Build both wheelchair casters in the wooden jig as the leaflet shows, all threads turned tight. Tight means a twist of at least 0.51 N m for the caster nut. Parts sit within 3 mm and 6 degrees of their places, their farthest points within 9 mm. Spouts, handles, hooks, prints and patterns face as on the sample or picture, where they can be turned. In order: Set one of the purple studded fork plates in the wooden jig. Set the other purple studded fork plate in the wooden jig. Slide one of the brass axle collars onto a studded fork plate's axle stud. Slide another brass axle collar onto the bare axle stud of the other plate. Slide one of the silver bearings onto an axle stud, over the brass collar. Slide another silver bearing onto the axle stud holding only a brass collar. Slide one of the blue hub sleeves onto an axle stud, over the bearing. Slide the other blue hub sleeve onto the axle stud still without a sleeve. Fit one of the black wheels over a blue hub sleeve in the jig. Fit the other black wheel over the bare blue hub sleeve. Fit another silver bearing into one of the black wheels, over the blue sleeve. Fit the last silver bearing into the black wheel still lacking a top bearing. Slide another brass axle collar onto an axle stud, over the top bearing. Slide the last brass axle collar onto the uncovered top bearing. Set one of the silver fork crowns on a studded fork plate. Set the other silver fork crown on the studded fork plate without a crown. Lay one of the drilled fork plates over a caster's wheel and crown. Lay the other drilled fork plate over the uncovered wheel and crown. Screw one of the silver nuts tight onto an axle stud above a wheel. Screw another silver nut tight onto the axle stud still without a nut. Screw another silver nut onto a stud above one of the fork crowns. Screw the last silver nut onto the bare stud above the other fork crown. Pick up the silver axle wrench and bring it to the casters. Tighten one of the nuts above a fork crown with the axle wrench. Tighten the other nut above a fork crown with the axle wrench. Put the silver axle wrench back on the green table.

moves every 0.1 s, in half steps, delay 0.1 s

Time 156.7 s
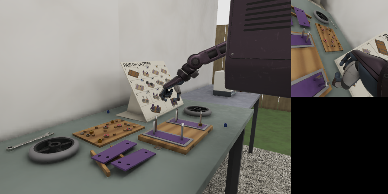C512 R531551462499600502400499508013t514522591i514558592m505536562r492534556l482533550e613479446

B500500505
B500500518
B500499536
B500498551
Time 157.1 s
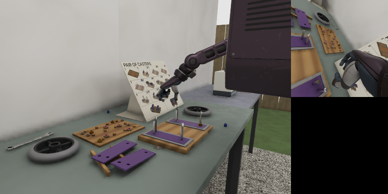C512 R526551460499600501400499504013t514522591i514558592m505536562r492534556l482533550e610479447

B500498559
B500498559
B500498550
B500499536
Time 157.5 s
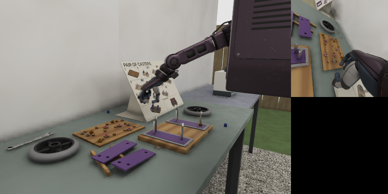C512 R505551451499600501401499487013t514522591i514558592m505536562r492534556l482533550e591479452

B500500517
hold
hold
hold
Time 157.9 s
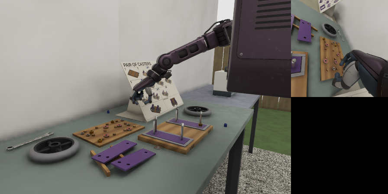C512 R500551447499600501402499482013t514522591i514558592m505536562r492534556l482533550e583479454

hold
hold
R490504501500502500500
R476508506500506500500
R455516512500510500500
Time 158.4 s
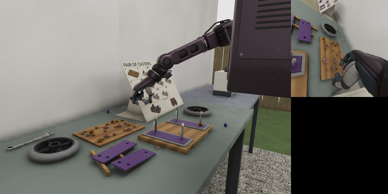C512 R500551448499600501402499483013t514522591i514558592m505536562r492534556l482533550e583479454

R436524520500512500500
R424530523500516500500
R418532527500518500500
R414532528500518500500
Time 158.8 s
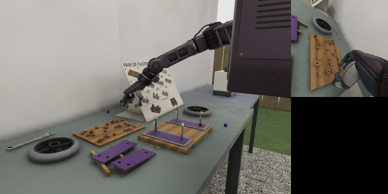C512 R488556452500600501400500491013t514522591i514558592m505536562r492534556l482533550e570483452

R418532527500518500500e411532470
R430528522502516500500e423532469
R443522519502514500500e439530469
R469512511
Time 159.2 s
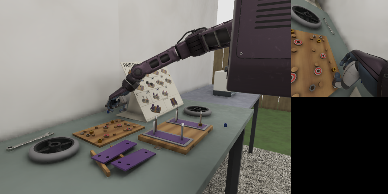C512 R471563457500600500400500503013t514522591i514558592m505536562r492534556l482533550e553489447

hold
R500498498
hold
hold
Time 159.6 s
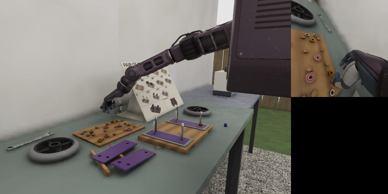C512 R467564459500600500400500507013t514522591i514558592m505536562r492534556l482533550e549492444

hold
hold
R502498496
hold
hold
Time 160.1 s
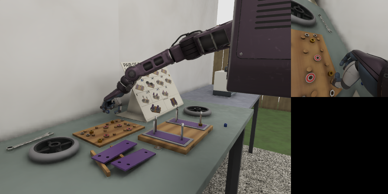C512 R467564459500600500400500507013t514522591i514558592m505536562r492534556l482533550e549492444

hold
R502504498
R502510498
R502522496
R502530496
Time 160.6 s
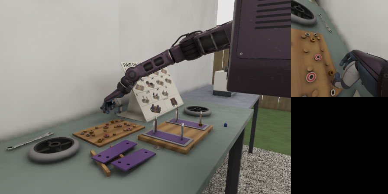C512 R468565459500600500400500507013t514522591i514558592m505536562r492534556l482533550e549493444

R502536498
R502536498
R502526498
R502516496
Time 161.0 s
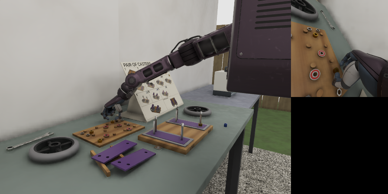C512 R468572459500600500400500507013t514522591i514558592m505536562r492534556l482533550e548498442

R500506498
hold
hold
hold
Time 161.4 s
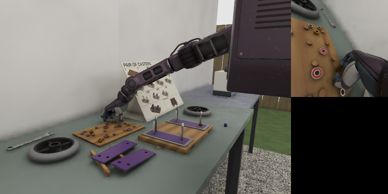C512 R468575459500600500400500507013t514522591i514558592m505536562r492534556l482533550e547500441

Rt500505500i500495500
hold
hold
Ri501495500
Ri500495500
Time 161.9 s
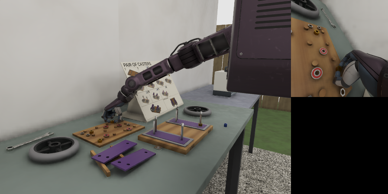C512 R468575459500600500400500507006t514526591i515554592m505536562r492534556l482533550e547500441

Rt500498500i500495500
Rt500499499i500499499
Rt501503498i501498498m500500498r500500498l500500498
Rm500500497
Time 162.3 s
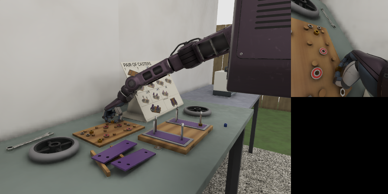C512 R468575459500600500400500507006t514525590i515550592m505536562r492534556l482533550e547500441

Rt501505499i501496499r500500497
Rm500500497l501500498
Rm500500497r500500498
Ri500496498r500500498l501500498
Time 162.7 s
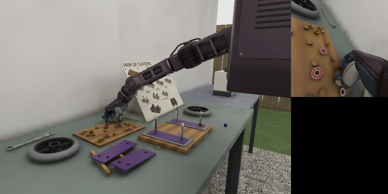C512 R468575459500600500400500507004t515527590i516550592m505537558r492534553l482533547e547500441

Rt500504498m500500497r500500498l500500498
R500496496r500500498
R500492496
R502484498
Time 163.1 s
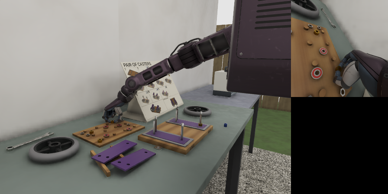C512 R468575459500600500400500507004t515527590i515550592m505537555r492533551l482533545e547500441

R504476498m500501499r499501499l500501499
R509462491500496500500
R516450482500490500500
R532434473500482500500e543444530
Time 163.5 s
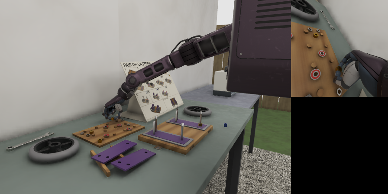C512 R468570458500600500400500506004t515527590i515550592m505537554r492534549l482534545e549496443

R543424466500478500500
R551420459500474500500r500501499
R552422455500470500500
R558434451498466500500
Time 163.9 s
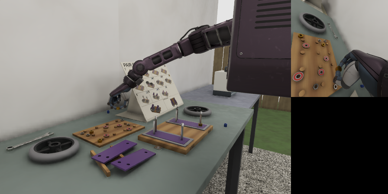C512 R476556452500600501400500491004t515527590i515550592m505538554r491534549l482534544e560485450

R565452446498464498500
R573474441500460498500
R580488435500454498500e563494508
R582496432498454500500e559500505
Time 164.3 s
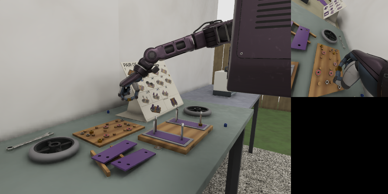C512 R489546442500600501406500467004t515527590i515550592m505538554r492535548l482534544e573480453

R582498432498454500500e558500503
R584500432500452498500
R584502432500452498500
R582504432500454498500
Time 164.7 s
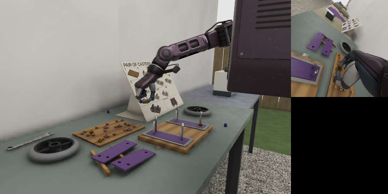C512 R506545429499600501421500438004t515527590i515550592m505538554r492535548l482534544e585480453

R582508432498454498500
R582514434498454498500
R579520437500454500500
R567520444500460500500e520508496
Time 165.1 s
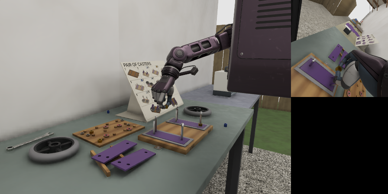C512 R523547415500600500445500416004t515527590i515550592m505538554r492535548l482534544e594482453

R552518455498470498500e514502499
R530510473498482498500
R511504489
hold
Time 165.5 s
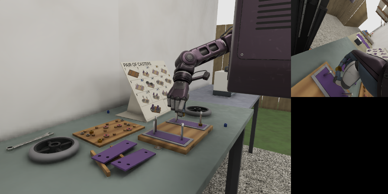C512 R534550406499600500465500406004t515527590i515550592m505538554r492535548l482534544e597483452

hold
hold
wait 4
R500504498
R500510498
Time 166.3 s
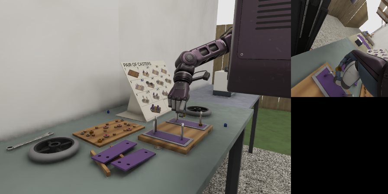C512 R534550406500600499466499406004t515527590i515550592m505538554r492535548l482534544e597483452

R498516498
R498518498500500502500t500503499i501495497
R500520498
R500518498498500502500
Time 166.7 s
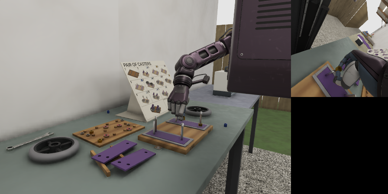C512 R534554406499600499466499406004t514526590i515549591m505538554r492535548l482534544e596485452

R500514496
R500510498
R500508498
R498506498
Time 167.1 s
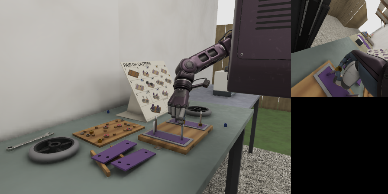C512 R534557406498600498466498406005t514526590i515549591m505538554r492535548l482534544e596486452

hold
hold
hold
R500504498
R500510498
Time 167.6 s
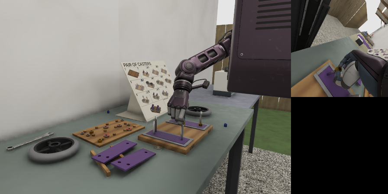C512 R534557406498600498466498406004t514526590i515549591m505538554r492535548l482534544e596486452

R500518498
R500524498
R500530498
R500532498
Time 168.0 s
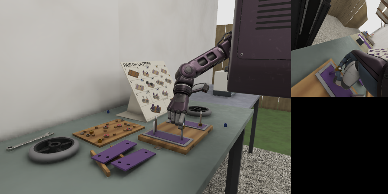C512 R534561406498600498466498406005t514526590i515549591m505538554r492535548l482534544e595488452

R500534498
R498532498
R500528498
R500524498
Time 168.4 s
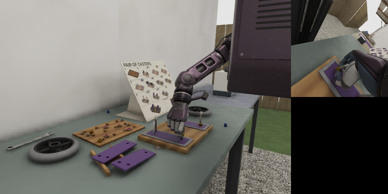C512 R534569406499600498466498406005t514526590i515549591m505538554r492535548l482534544e592492452

R500516498
R500510498
hold
hold
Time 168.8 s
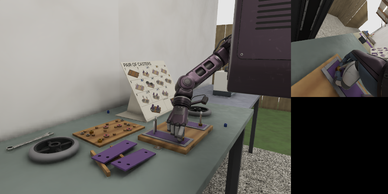C512 R534571406498600498466498406005t514526590i515549591m505538554r492535548l482534544e591493452

hold
Rt500502500i500498499
Rt499500500i500499500
Rt500498500i500502500
Rt500495501i500504500
Rt500494501i499507500m500500502r500500502l500500501
Rt500495501i499507500m500499505r500498503l500499503
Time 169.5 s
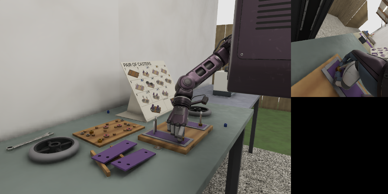C512 R534571406498600498466498406008t514524590i515551591m505538554r492535548l482534544e591493452

Rt500496500i499504500m500499506r500499505
Rt500497500m500500505l500500503
Rm500500504r500501503l500500502
R500498498t500500501r500500503l501499503
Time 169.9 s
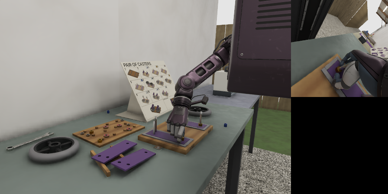C512 R534571406498600499466498406015t514519590i514557591m505537560r492534553l482533547e591493452

R500494498t500503499i500498499m500500501r500500501l501499501
R498492498t500505499i500496499m500500497r500500498l501500499
R498490498m500500497
R500488498t500500501i500501501m500500501r500500501l500500501e500488502
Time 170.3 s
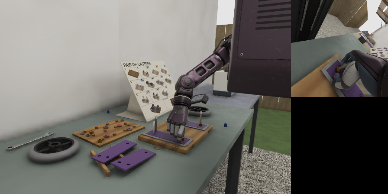C512 R534571406498600498466498406012t514521590i515556591m505537561r492534554l482533549e592492452

R500490498t500499501r500500502
R500494498
Rr500500501
Ri500501500
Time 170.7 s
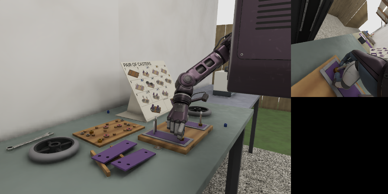C512 R534569406498600498465498406012t514522591i515557592m505537562r492534555l482533550e592491452

hold
Rt500496500i499504500
R500494498
R500486498
R500470498
R498458498
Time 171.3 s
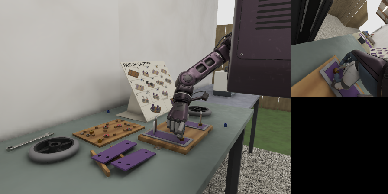C512 R534567406498600498466498406017t514518591i514560592m505537562r492534556l482533550e592490452

R500448498
R498444498
R490442499500502500500
R476446500
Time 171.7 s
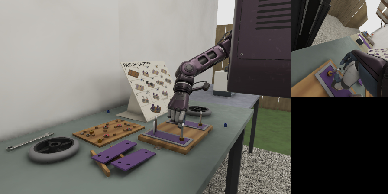C512 R534556406498600499465498406018t514518591i514561592m505537562r492534556l482533550e596485452

R450460506500504498500
R427474513502508498500
R407486518502510500500e422490505
R399494519500510500500
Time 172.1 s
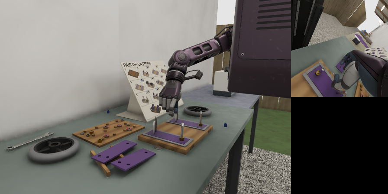C512 R525549408499600499462499407018t514518591i514561592m505537562r492534556l482533550e590484453

R395500519500512500500
R395500519502512500500
R395500519502512500500
R395500519502510500500e416502481
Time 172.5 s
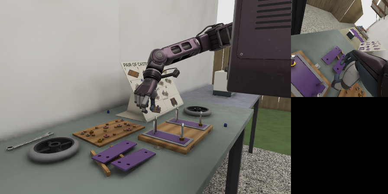C512 R504548412500600499455499411018t514518591i514561592m505537562r492534556l482533550e572484453

R397500517502510500500
R397500519502512502500
R403508519502512502500
R415518516502510500500
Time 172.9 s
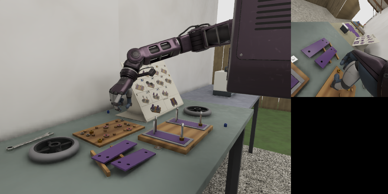C512 R480548417500600500448500415018t514518591i514561592m505537562r492534556l482533550e550486446

R437540512502506500500
R461560508502504502500e461538469
R482572504e478540476
R496566500
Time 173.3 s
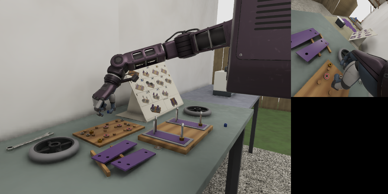C512 R468556420501600500444500417018t514518591i514561592m505537562r492534556l482533550e542492440

R502540498
R502514498
hold
hold
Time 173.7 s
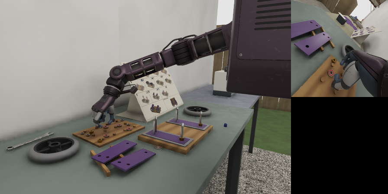C512 R468565420500600501444500417018t514518591i514561592m505537562r492534556l482533550e540497438

hold
hold
hold
R502498498
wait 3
R500504496
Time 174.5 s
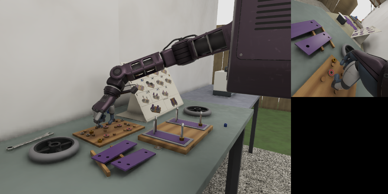C512 R468565420500600501444500417018t514518591i514561592m505537562r492534556l482533550e540497438

R502510496
R502522496
R502532496498500500500
R502536496
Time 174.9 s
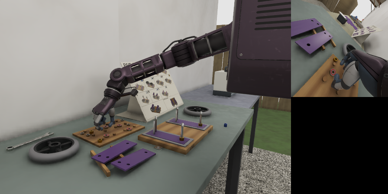C512 R468568420500600500444500417018t514518591i514561592m505537562r492534556l482533550e540499437

R500534496
R500526496
R502516498
hold
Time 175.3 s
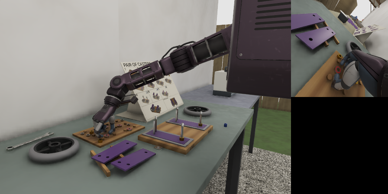C512 R468574419500600499444500417018t514518591i514561591m505537562r492534556l482533550e539504435

R500502498
hold
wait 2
Rt500505500i500495500
hold
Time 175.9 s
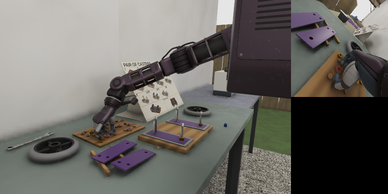C512 R468575420500600500444500417018t514518591i514560591m505537562r492534556l482533550e539505434

hold
Ri500495500
Rt500502500i500495500
Rt500498500i501495500
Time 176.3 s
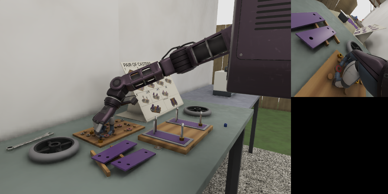C512 R468575420500600500444500417010t514523591i514555591m505537562r492534556l482533550e539505434

Rt500499500i500499500
Rt500502499i500498499m500500499r500500499l500500499
Rt500505498m500500497r500500497l500500498
Rt501506498i501496498l501500498
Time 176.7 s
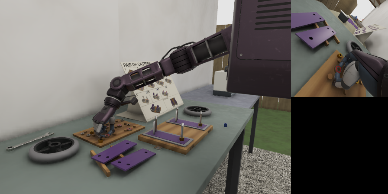C512 R468575420500600500444500417010t514522591i515552592m505537562r492534555l482533550e539505434

Rm500500497l501500498
Rm500500497r500500498l501500498
Rr500500498
Rm500500497r500500498l500500498
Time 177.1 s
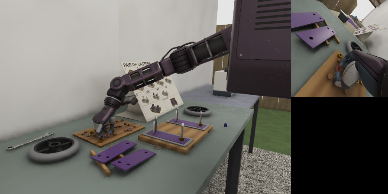C512 R468575420500600500444500417008t514524590i515553591m506537558r492534552l483533547e539505434

hold
Rt500503499m500500498r500500498l500501498
R500496498
R500492498
R502484498
R502476498m500501499r500501499l500501499
